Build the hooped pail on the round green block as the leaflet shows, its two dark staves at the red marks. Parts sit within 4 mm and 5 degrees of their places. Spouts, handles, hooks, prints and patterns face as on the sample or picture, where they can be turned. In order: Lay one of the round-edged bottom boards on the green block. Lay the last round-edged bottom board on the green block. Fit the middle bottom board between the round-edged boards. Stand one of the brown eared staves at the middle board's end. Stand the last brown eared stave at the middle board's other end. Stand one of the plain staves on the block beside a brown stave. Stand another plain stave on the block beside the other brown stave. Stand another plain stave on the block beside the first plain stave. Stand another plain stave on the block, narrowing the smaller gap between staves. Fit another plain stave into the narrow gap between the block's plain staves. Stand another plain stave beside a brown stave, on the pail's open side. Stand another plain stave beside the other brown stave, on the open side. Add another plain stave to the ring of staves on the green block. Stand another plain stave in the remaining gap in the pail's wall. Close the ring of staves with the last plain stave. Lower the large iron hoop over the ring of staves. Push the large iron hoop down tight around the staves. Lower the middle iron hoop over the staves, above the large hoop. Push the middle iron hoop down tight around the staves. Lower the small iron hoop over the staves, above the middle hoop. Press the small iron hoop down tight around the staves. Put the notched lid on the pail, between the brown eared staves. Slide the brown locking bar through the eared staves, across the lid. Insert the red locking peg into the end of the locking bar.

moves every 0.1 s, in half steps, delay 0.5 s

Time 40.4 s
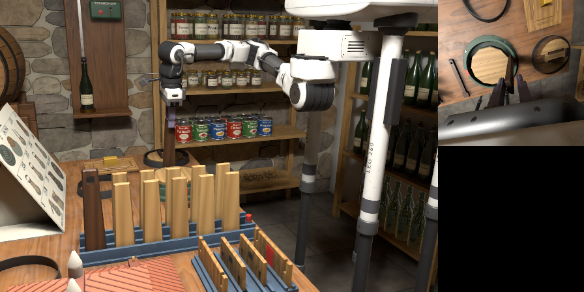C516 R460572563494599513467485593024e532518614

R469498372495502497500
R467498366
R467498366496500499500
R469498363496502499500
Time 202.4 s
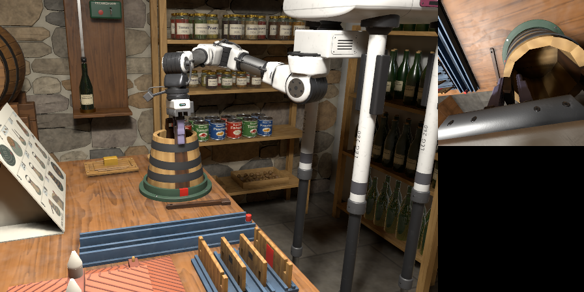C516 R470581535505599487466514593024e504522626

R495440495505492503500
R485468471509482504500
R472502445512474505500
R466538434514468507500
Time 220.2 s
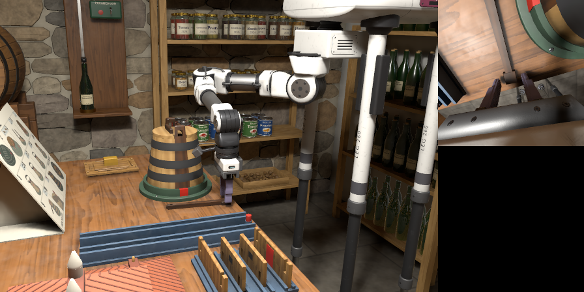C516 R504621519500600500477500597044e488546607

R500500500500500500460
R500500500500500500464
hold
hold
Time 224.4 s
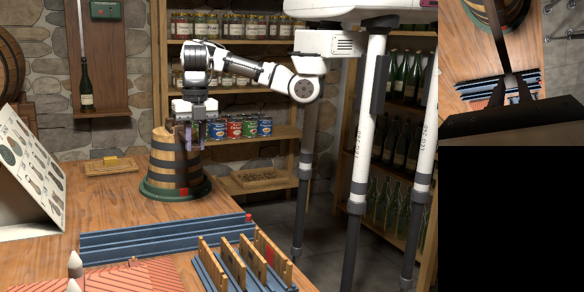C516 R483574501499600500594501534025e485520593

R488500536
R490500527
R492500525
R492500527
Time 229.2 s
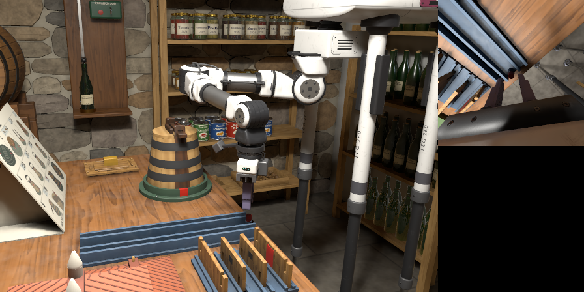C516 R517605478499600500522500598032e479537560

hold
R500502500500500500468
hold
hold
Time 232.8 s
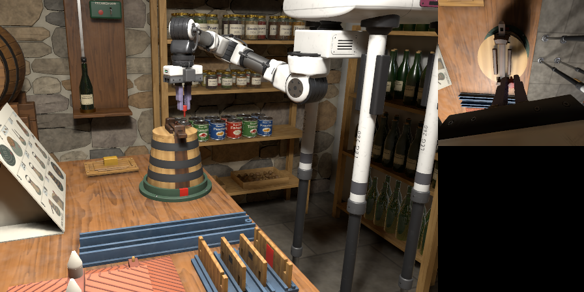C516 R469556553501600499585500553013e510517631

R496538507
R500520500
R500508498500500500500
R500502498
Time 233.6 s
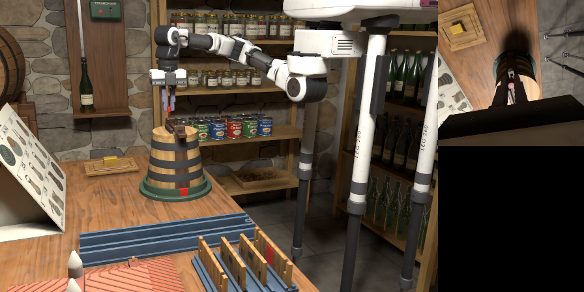C516 R458563569500600500594500534013e517517637

R500524502
R500518502
R500518500
R500520500
R500518500
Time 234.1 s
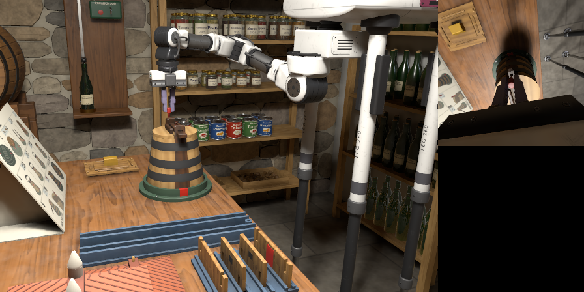C516 R458565569500600500594500534013e517518637

hold
hold
hold
R500514500
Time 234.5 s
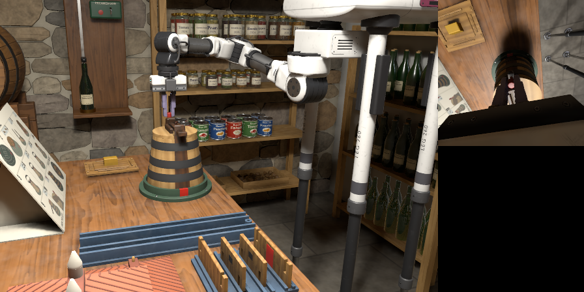C516 R458569569500600500594500534013e517520638

R500522500
R500526500
R500524500
R500524500
hold
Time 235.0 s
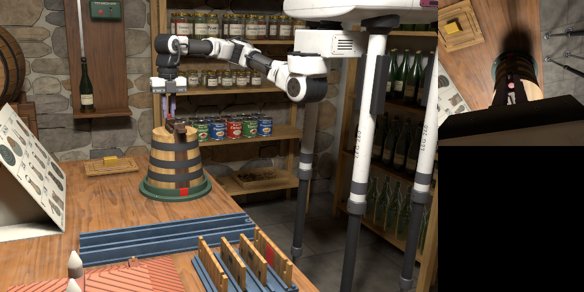C516 R458570569500600500594501534013e517520638

hold
R500502500
R500494498502500500521
R501494498
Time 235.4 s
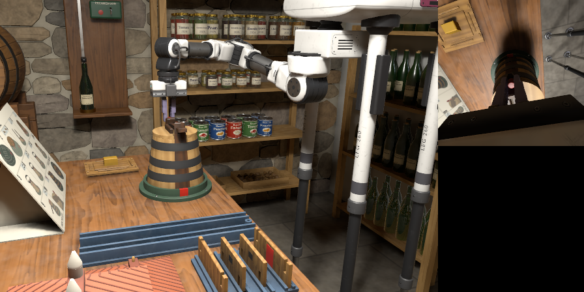C516 R458572569499600499594501534013e517521638

R502496500
hold
hold
hold
hold
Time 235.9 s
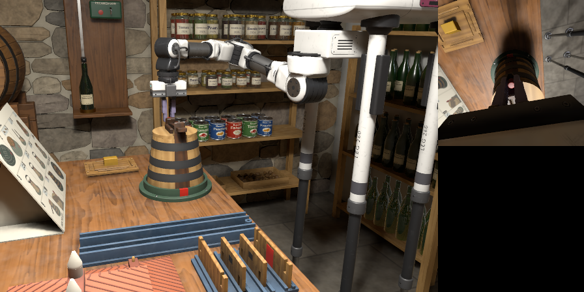C516 R458572569500600500594500534013e517521638

hold
R500480500
R499462502
R501452512
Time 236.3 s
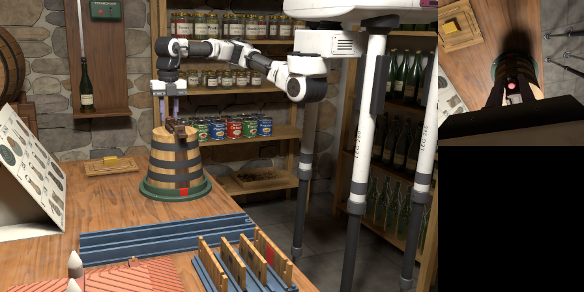C516 R459571569500600500594500534034e517521638

R502452526500498500540
R502448549500496500540e526490514
R502446565500496500540
R502456565500496500540
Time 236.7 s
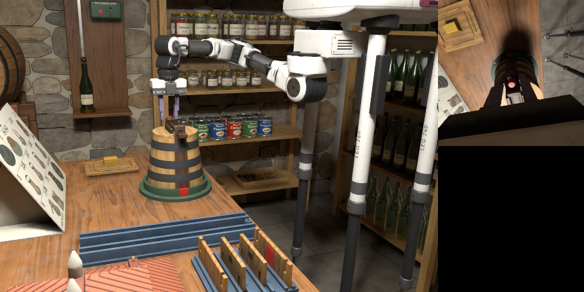C516 R458568569500600500594500534034e517519637

R503468553500498500540
R501492531
R499508513
R499514502502498500500
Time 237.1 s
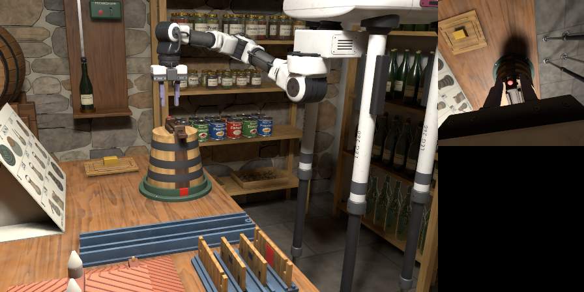C516 R459557578499600500593500536050e523516640

R500506500
hold
hold
hold
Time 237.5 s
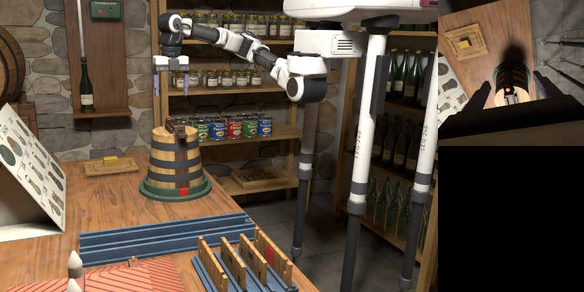C516 R459554585499600500593501537090e527516642

hold
hold
hold
hold
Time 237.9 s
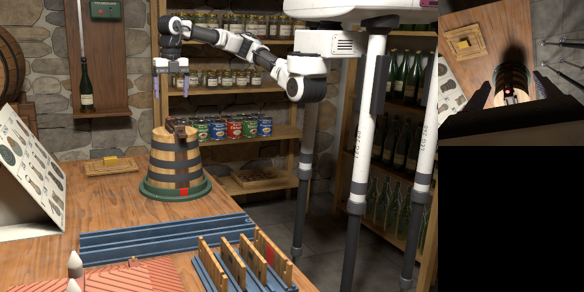C516 R459555585500600501593500537090e527516642

hold
hold
hold
hold
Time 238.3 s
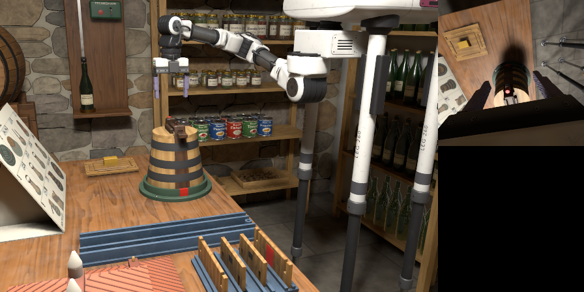C516 R459555585500600501593500537090e527516642

hold
hold
hold
hold
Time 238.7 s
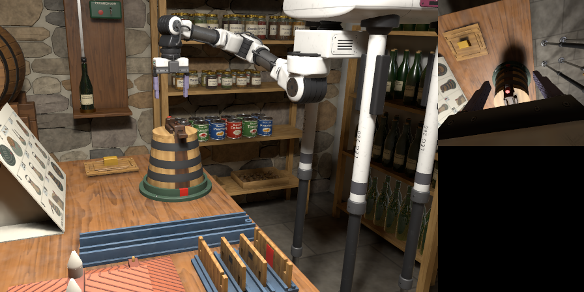C516 R459555585500600501593500537090e527516642

done
